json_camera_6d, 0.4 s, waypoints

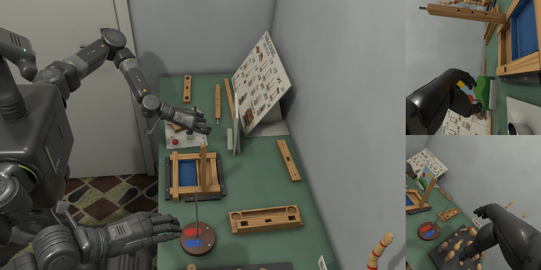R -115 233 770, 37 50 78, 80 -61 1, 96, tips 15 -12 123, 21 106 124, 4 106 125, -13 107 122, -28 104 102. L 1 -25 1324, 69 20 69, -64 -27 72, 42, tips 15 -18 124, 24 -75 125, 7 -75 125, -10 -40 66, -22 -39 60. Base. Camera 1021, 0 -71 -71
{"right": {"position": [-0.115, 0.233, 0.770], "rotation": [-0.479, -0.621, 0.621, 0.796, -0.605, 0.009], "gripper": 0.096, "thumb": [0.015, -0.012, 0.123], "index": [0.021, 0.106, 0.124], "middle": [0.004, 0.106, 0.125], "ring": [-0.013, 0.107, 0.122], "little": [-0.028, 0.104, 0.102]}, "left": {"position": [0.001, -0.025, 1.324], "rotation": [-0.333, 0.941, 0.057, -0.638, -0.269, 0.722], "gripper": 0.042, "thumb": [0.015, -0.018, 0.124], "index": [0.024, -0.075, 0.125], "middle": [0.007, -0.075, 0.125], "ring": [-0.010, -0.040, 0.066], "little": [-0.022, -0.039, 0.060]}, "base": [0.000, 0.000, 0.000]}

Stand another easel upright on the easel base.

{"right": {"position": [-0.114, 0.232, 0.770], "rotation": [-0.479, -0.621, 0.620, 0.796, -0.605, 0.009], "gripper": 0.096, "thumb": [0.015, -0.012, 0.123], "index": [0.021, 0.106, 0.124], "middle": [0.004, 0.106, 0.125], "ring": [-0.013, 0.107, 0.122], "little": [-0.028, 0.104, 0.102]}, "left": {"position": [0.030, -0.092, 1.416], "rotation": [-0.288, 0.902, -0.321, -0.868, -0.104, 0.485], "gripper": 0.041, "thumb": [0.015, -0.019, 0.124], "index": [0.024, -0.075, 0.125], "middle": [0.007, -0.074, 0.125], "ring": [-0.010, -0.040, 0.066], "little": [-0.021, -0.039, 0.060]}, "base": [0.000, 0.000, 0.000]}
